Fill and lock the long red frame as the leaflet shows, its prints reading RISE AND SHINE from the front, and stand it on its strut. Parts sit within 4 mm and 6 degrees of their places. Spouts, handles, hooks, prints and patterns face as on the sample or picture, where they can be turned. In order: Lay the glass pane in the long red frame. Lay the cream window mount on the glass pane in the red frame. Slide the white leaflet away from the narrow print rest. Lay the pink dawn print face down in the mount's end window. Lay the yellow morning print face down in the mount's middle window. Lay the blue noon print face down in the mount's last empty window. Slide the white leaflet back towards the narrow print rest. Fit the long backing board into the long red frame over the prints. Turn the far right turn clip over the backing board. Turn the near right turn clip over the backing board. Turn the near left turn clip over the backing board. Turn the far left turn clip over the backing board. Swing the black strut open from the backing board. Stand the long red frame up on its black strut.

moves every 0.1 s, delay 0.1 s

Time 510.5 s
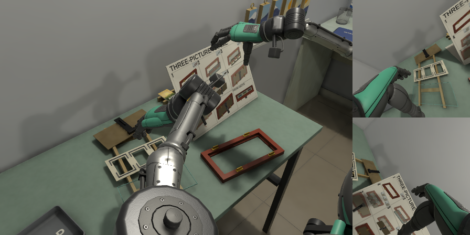C540 R548615463485593533411473536096t515488623i521606624m504606625r487607622l472604602e655610437 L494628384500600500580500440096t515512623i521394624m504394625r487393622l472396602e497568285

R521522492478513493500e500506498
R518518492482511494500e500506498
R515514493486509494500e500503499
R512510494489507495500e500503499
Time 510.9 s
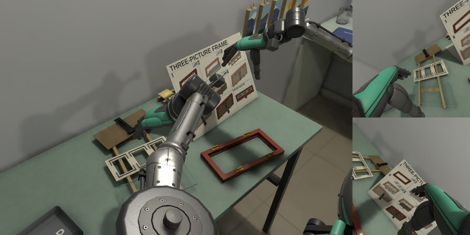C540 R556624459497600507417494556096t515488623i521606624m504606625r487607622l472604602e655612437 L494628384500600500580500440096t515512623i521394624m504394625r487393622l472396602e497568285

R508506496493505497500e500503499
R505503498496503498500
R502501499
hold
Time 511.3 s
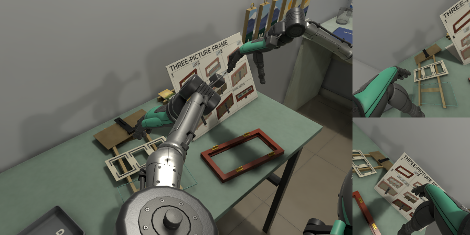C540 R559626457500600500420501560096t515488623i521606624m504606625r487607622l472604602e655612436 L494628384500600500580500440096t515512623i521394624m504394625r487393622l472396602e497568285

hold
Le498507499
Re500499500 Le495519499
Le494529498
Le495533500
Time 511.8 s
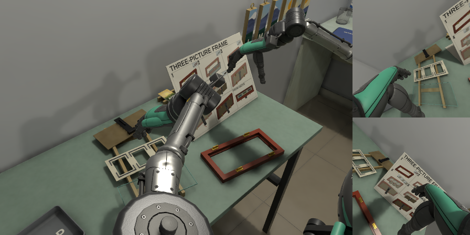C540 R559626457501600500420501560096t515488623i521606624m504606625r487607622l472604602e655612436 L494628384500600500580500440096t515512623i521394624m504394625r487393622l472396602e496575284

Le496535499
Le498534501
L500500500e500533503
Le502533504
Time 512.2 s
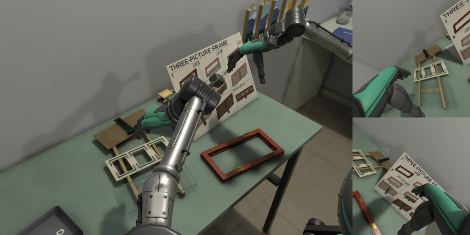C540 R559626457501600500420501560096t515488623i521606624m504606625r487607622l472604602e655612436 L494628384500600500580500440096t515512623i521394624m504394625r487393622l472396602e495590285

Le504535506
Le505534507
Le507533508
Le509533509
